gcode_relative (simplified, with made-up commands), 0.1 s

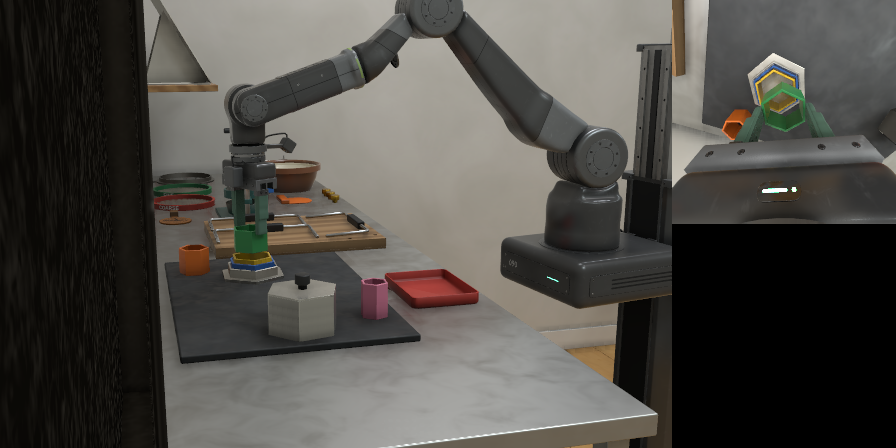R 702 -163 115, 0 0 -100, -31 95 0, 59. Camera 1124 1252 429, -38 -90 -21, -92 39 0

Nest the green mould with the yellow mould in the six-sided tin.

G91 G1 X-1.8 Y-3.7 Z-2.7 A0.1 B-0.1 C0.1 S54.1
